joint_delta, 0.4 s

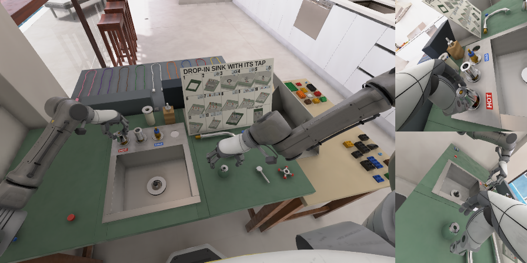R joints 80 73 -128 132 9 -12 52, 423 -185 918, 1 -1 -100, 26 96 0, 77, tips 11 4 134, 25 97 136, 6 98 135, -11 44 71. L joints 33 36 -24 96 65 -74 -25, 666 216 911, -1 -2 -100, -50 87 -2, 30, tips 14 -26 134, 26 -72 135, 6 -71 135, -11 -46 60. Torso joints 802. Base. Head -12 50. Camera 131 -16 1496, 63 -13 -77, -21 -98 0

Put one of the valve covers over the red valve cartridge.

R500500500500500500500501t500500500i500499500m500500500r500500500 L493494494486494514487485t500483496i499509498m500506498r500500500 B500500500 E499499
